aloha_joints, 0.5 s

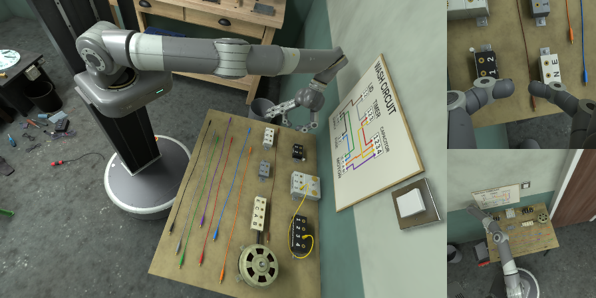R joints -30 80 63 43 146 -127 92, 587 445 112, 11 -45 -89, -94 -35 6, 17, tips 0 -21 158, 30 122 160, 0 19 160, -30 125 157. Torso joints 777. Base. Camera 706 -200 760, -31 45 -84, 71 70 11
[-0.515, 1.396, 1.097, 0.756, 2.551, -2.219, 1.603, 0.11, 0.000, -0.021, 0.158, 0.030, 0.122, 0.160, 0.000, 0.019, 0.160, -0.030, 0.125, 0.157, 0.777, 0.000, 0.000, 0.000]

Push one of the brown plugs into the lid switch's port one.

[-0.481, 1.430, 1.164, 0.786, 2.577, -2.023, 1.803, 0.11, 0.000, -0.022, 0.158, 0.030, 0.126, 0.156, 0.000, 0.019, 0.160, -0.030, 0.125, 0.157, 0.776, 0.000, 0.000, 0.000]
